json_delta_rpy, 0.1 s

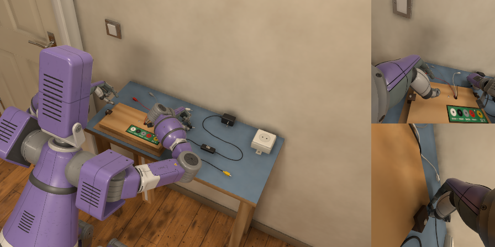R 642 -187 15, 21 -64 -74, 95 31 0, 9, tips 15 31 125, 15 66 125, 6 43 74, -10 40 66. L 511 126 146, 21 -74 -64, -96 -27 0, 19, tips 15 -23 124, 15 -70 126, 6 -44 74, -10 -41 66. Base. Camera -382 -677 1202, 62 31 -72, 47 -88 3

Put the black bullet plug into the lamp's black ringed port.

{"right": {"grip": 0.04, "thumb": {"thumb_x": 0.1, "thumb_y": 2.7, "thumb_z": 0.0}, "index": {"index_x": 0.0, "index_y": -1.6, "index_z": 0.1}}}
